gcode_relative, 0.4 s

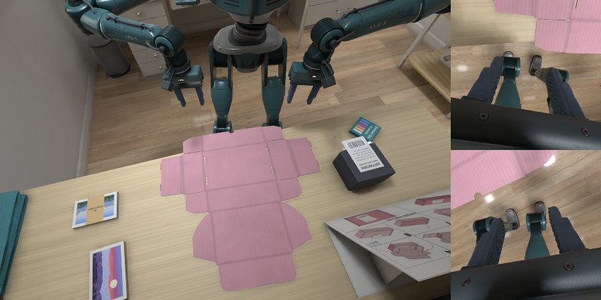R 364 -199 150, 9 9 -99, -1 -100 -10, 55. L 364 154 151, 8 -10 -99, 0 -99 10, 55. Base. Camera 871 -33 697, -50 -8 -86, -4 100 -7

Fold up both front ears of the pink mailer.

M100 (base) 19.1 -39.8 3.7
